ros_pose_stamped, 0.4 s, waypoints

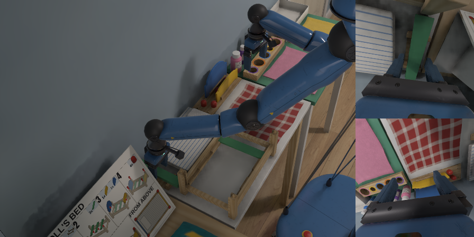R 532 -18 187, 0 0 -100, 0 100 0, 94. L 526 574 63, 9 2 -100, -18 98 0, 56. Base. Camera -254 1136 1312, 52 -46 -72, -72 -68 -9
right_pose: {position: {x: 0.5316, y: -0.0181, z: 0.1868}, orientation: {x: 0.000, y: -1.000, z: 0.000, w: 0.000}}
right_gripper: {position: 0.0940}
left_pose: {position: {x: 0.5262, y: 0.5743, z: 0.0630}, orientation: {x: -0.090, y: 0.995, z: 0.006, w: 0.043}}
left_gripper: {position: 0.0560}
base: {forward: 0.0000, left: 0.0000, turn_left: 0.000}

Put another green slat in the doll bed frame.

right_pose: {position: {x: 0.5312, y: -0.0184, z: 0.1870}, orientation: {x: 0.000, y: -1.000, z: 0.000, w: 0.000}}
left_pose: {position: {x: 0.5265, y: 0.5743, z: 0.0517}, orientation: {x: -0.090, y: 0.995, z: 0.006, w: 0.045}}
base: {forward: -0.0002, left: -0.0001, turn_left: 0.000}
